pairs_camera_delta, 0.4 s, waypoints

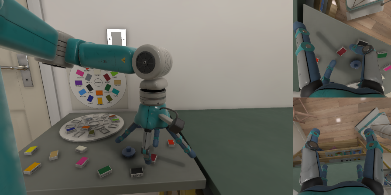R 512 52 -243, 0 97 25, -66 -19 73, 126, tips 0 -73 123, 72 0 123, 0 72 123, -72 0 123. L 14 133 339, 0 97 26, -31 24 -92, 51, tips 0 32 123, 95 0 110, 0 -32 123, -95 0 110. Base. Head 49 15. Camera 244, 0 -97 -25

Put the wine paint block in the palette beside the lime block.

R: position x=+0 y=+0 z=+0 | L: position x=+1 y=+6 z=+2 rotation rx=+0.0 ry=+0.0 rz=-0.1 grip=-9 thumb thumb_x=+0 thumb_y=-5 thumb_z=+0 index index_x=+2 index_y=+0 index_z=-2 middle middle_x=+0 middle_y=+5 middle_z=+0 ring ring_x=-2 ring_y=+0 ring_z=-2 | base forward=+0 left=+0 turn_left=+0.0
